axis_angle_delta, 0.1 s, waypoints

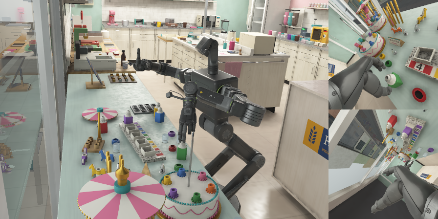R 454 -191 369, 36 52 77, 41 66 -63, 96, tips 15 -12 123, 23 106 124, 6 106 125, -10 40 66, -21 39 60. L 442 400 113, -1 0 -100, -56 -83 0, 57, tips 15 -11 124, 24 -83 126, 7 -83 125, -10 -40 66, -21 -39 60. Base. Camera 1100 1535 724, -41 -84 -35, -90 42 5

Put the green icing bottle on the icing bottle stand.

right position: 7.5 -5.3 -7.8; rotation: 0.57 0.79 -0.24 50.4; thumb: 0.0 0.0 0.0; index: -0.1 0.0 0.0; middle: -0.1 0.0 0.0; ring: 0.0 0.0 0.0; little: 0.0 0.0 0.1
left position: 0.0 -0.1 0.1; rotation: 0.02 0.35 -0.94 0.1; gripper: 5.8; thumb: 0.0 -0.1 0.0; index: 0.0 0.0 0.0; middle: 0.0 0.1 0.0; ring: 0.0 0.0 0.0; little: 0.0 0.0 0.0
base: 0.0 0.0 0.0
